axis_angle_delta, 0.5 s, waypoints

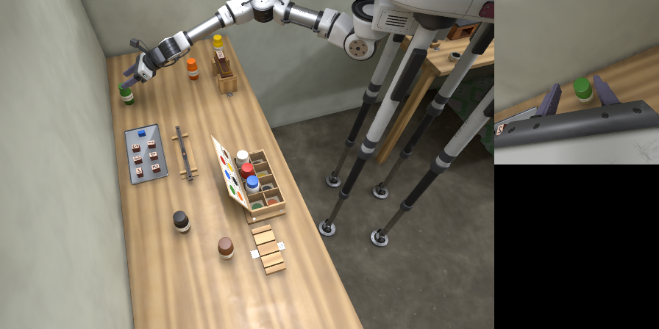R 1058 205 920, 79 31 -53, 35 -94 -3, 62. Base. Camera 356 1015 1755, 15 -55 -82, -96 -26 0

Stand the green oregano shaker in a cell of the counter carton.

position: 0.3 0.2 -0.8; rotation: -0.30 -0.41 -0.86 0.1
